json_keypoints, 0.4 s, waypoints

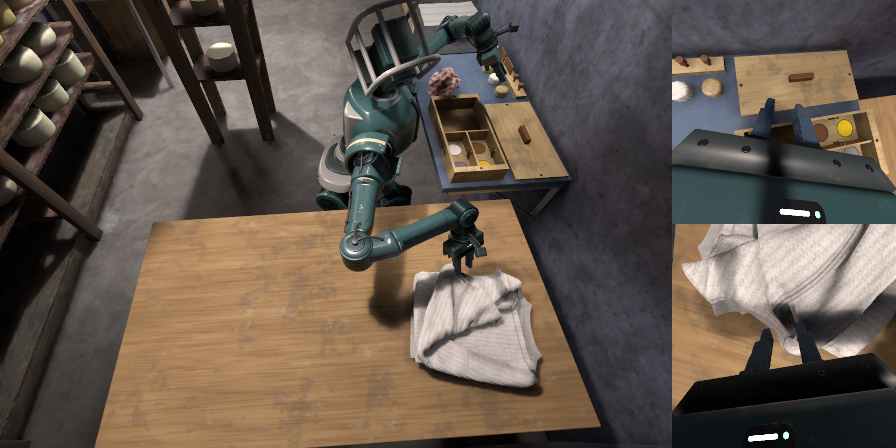R 386 -427 103, 29 -27 -92, -69 -72 0, 33. L 409 248 296, 65 0 -76, -1 -100 0, 26. Base. Camera 156 -938 1060, -16 50 -85, 96 27 -3
{"right": {"points": [351.9, -394.5, 212.8, 404.7, -408.3, 102.7, 368.3, -446.3, 102.7]}, "left": {"points": [331.3, 248.2, 387.5, 409.1, 224.8, 296.2, 409.4, 271.2, 296.4]}, "base": [0.0, 0.0, 0.000]}

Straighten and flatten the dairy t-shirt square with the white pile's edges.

{"right": {"points": [351.9, -395.9, 221.8, 406.3, -407.9, 111.7, 366.4, -449.5, 111.6]}, "left": {"points": [331.1, 248.2, 387.7, 409.0, 224.8, 296.4, 409.3, 271.2, 296.6]}}
